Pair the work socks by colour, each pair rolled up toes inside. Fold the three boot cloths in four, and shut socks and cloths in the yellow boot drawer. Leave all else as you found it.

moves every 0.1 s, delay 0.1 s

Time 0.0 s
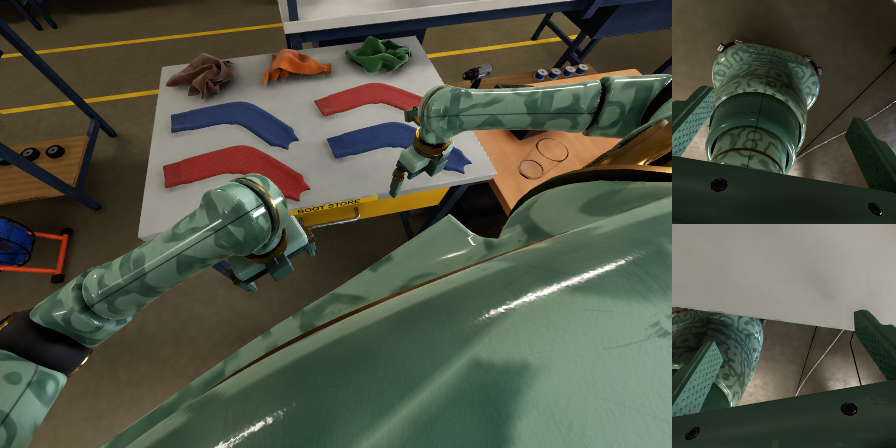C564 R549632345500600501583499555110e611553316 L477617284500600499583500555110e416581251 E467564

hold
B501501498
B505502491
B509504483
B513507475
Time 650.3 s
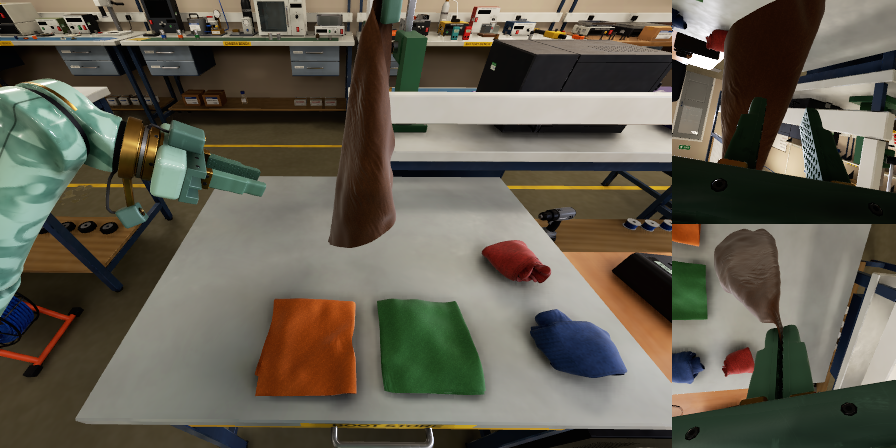C543 R516506343499597524465477591002e561492289 L473555331577553535459500591030e390571274 E500543

hold
hold
hold
hold
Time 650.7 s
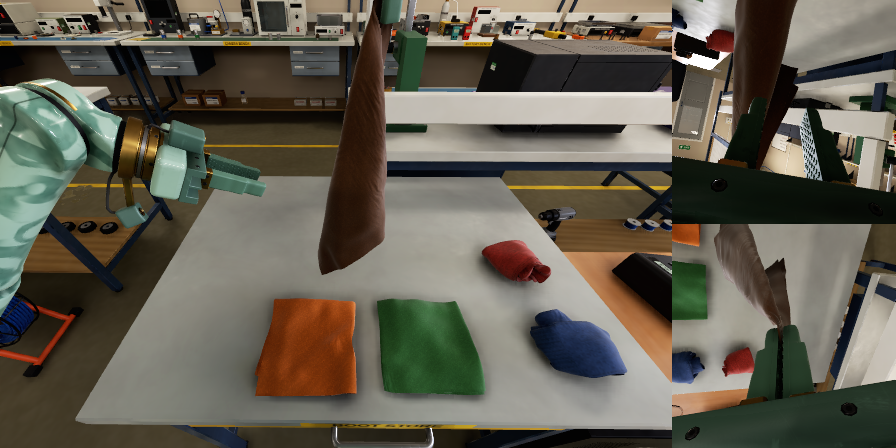C543 R516506343499597524465477591002e561492289 L473555331577553535459500591030e390571274 E500543

hold
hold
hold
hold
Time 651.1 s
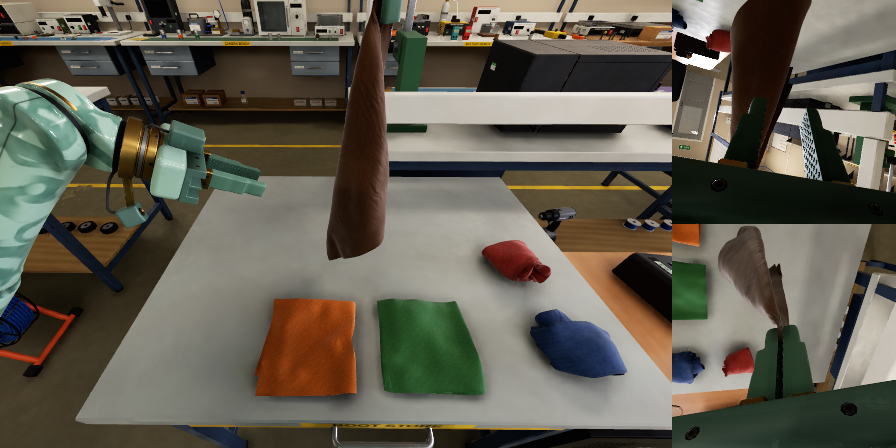C543 R516506343499597524465477591002e561492289 L473555331577553535459500591030e390571274 E500543

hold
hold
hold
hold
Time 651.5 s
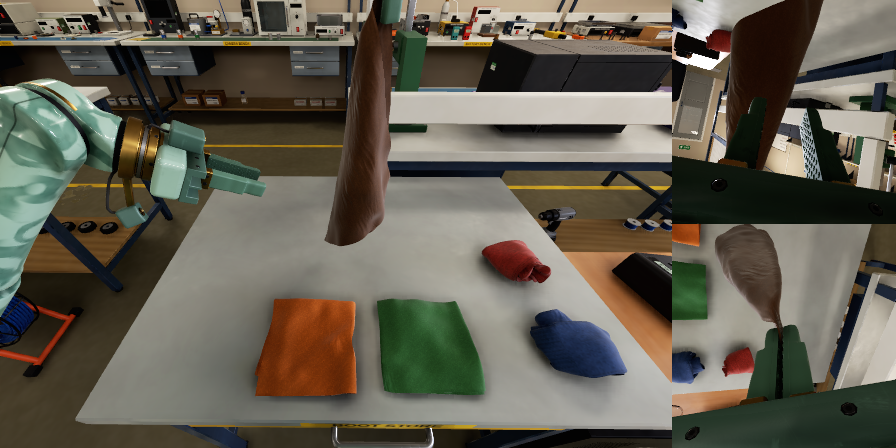C543 R516506343499597524465477591002e561492289 L473555331577553535459500591030e390571274 E500543

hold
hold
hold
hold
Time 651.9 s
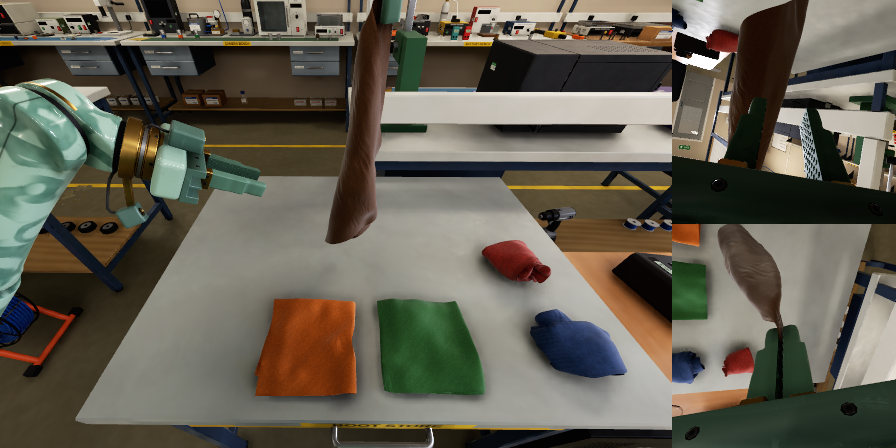C543 R516506343499597524465477591002e561492289 L473555331577553535459500591030e390571274 E500543

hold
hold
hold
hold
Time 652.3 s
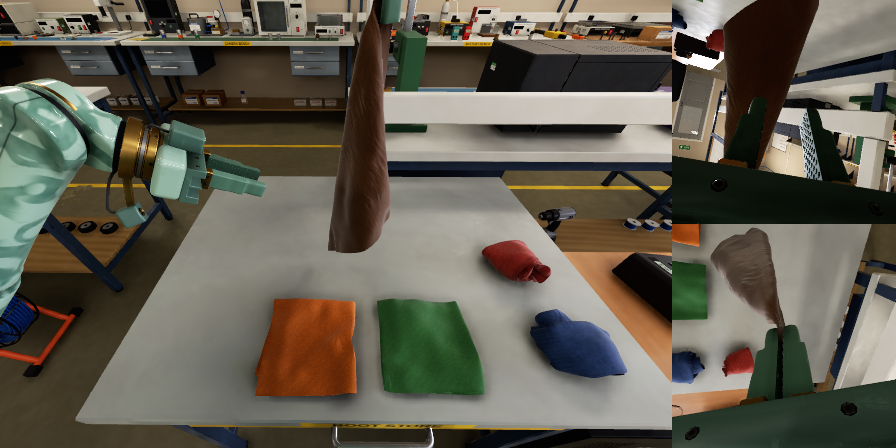C543 R516506343499597524465477591002e561492289 L473555331577553535459500591030e390571274 E500543

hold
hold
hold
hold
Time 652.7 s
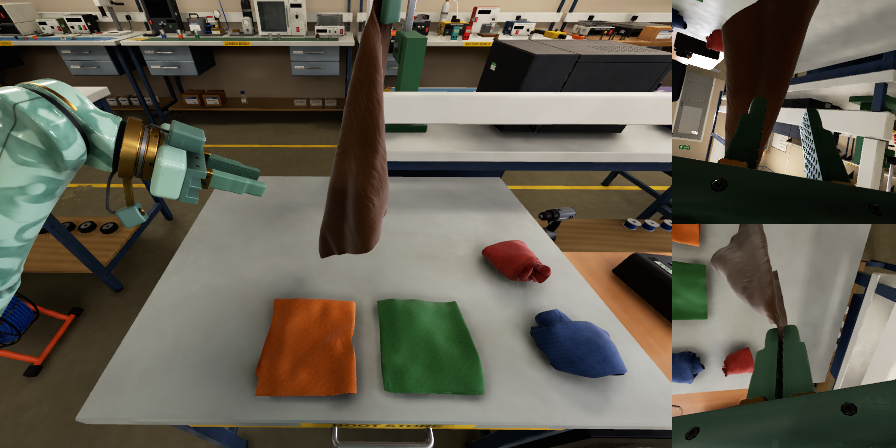C543 R516506343499597524465477591002e561492289 L473555331577553535459500591030e390571274 E500543

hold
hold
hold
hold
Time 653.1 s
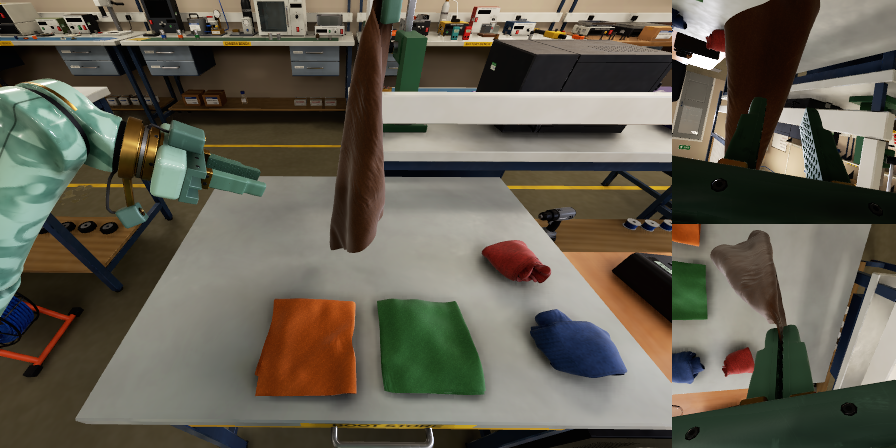C543 R516506343499597524465477591002e561492289 L473555331577553535459500591030e390571274 E500543

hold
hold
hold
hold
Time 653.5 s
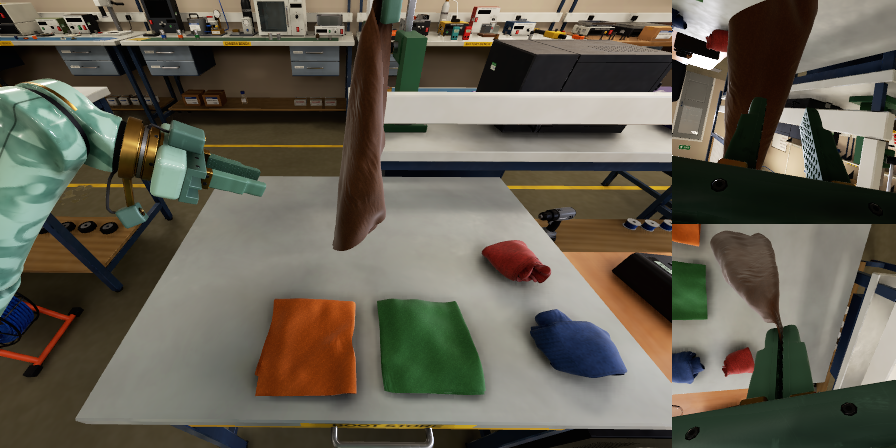C543 R516506343499597524465477591002e561492289 L473555331577553535459500591030e390571274 E500543

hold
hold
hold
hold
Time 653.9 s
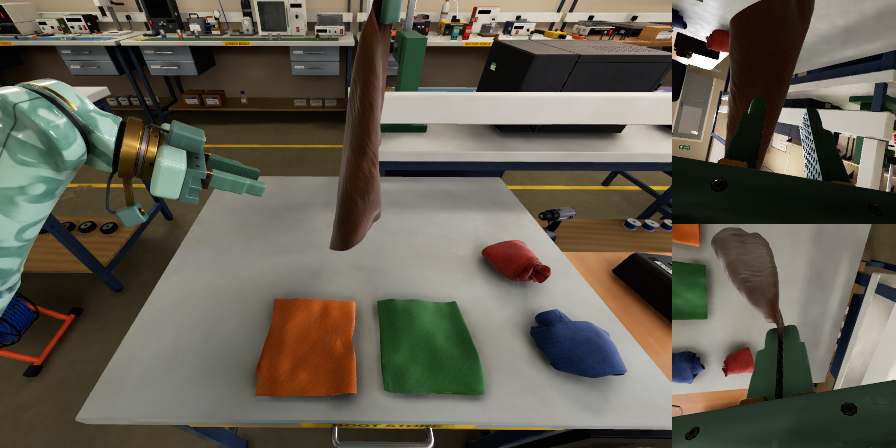C543 R516506343499597524465477591002e561492289 L473555331577553535459500591030e390571274 E500543

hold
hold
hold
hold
